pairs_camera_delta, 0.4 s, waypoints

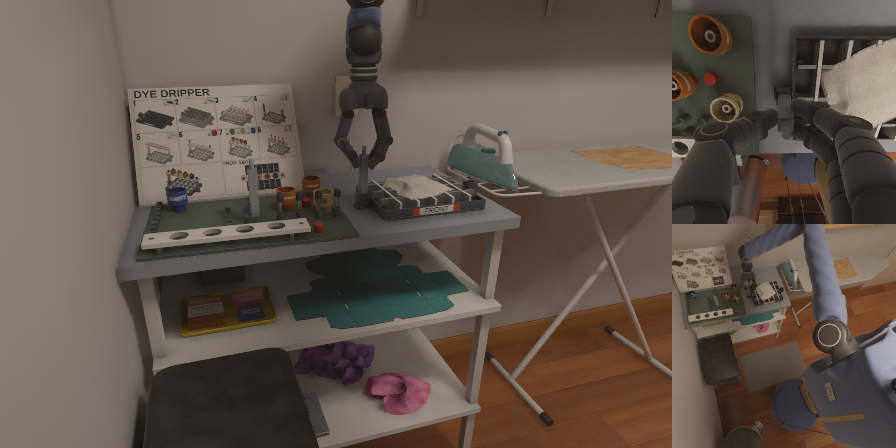R 64 -152 1067, 2 92 39, 97 -11 20, 10, tips 0 -17 176, 15 16 178, -15 16 178. Base. Camera 402, 0 -92 -39

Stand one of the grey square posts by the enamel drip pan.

position x=+0 y=+0 z=+0 grip=+4 thumb thumb_x=+0 thumb_y=-3 thumb_z=+0 index index_x=+0 index_y=+3 index_z=+0 middle middle_x=+0 middle_y=+3 middle_z=+0
